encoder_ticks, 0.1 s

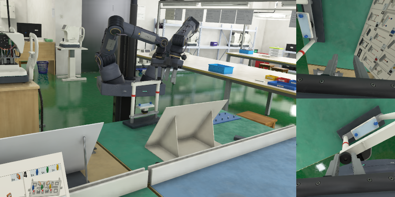R joints -20 53 54 101 -51 75 -83, 288 115 1049, 0 0 -100, -3 -100 0, 27. L joints 6 34 31 88 -31 63 -32, 512 97 1083, 8 -19 -98, 92 40 0, 36. Torso joints 583. Base. Camera 1974 -493 1389, -92 30 -26, 29 95 7
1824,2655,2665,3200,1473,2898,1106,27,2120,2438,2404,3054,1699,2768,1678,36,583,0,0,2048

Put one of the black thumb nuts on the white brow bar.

1790,2622,2602,3201,1518,2860,1363,0,2120,2438,2404,3053,1699,2768,1678,36,583,0,0,2048
